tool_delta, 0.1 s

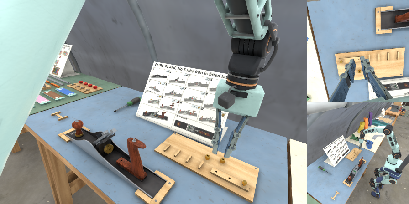R 203 292 365, -2 100 0, -89 -2 45, 19. Base. Camera 423, 2 41 91, 100 -4 0

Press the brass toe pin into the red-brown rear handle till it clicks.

R484454524501499500500 B500500500
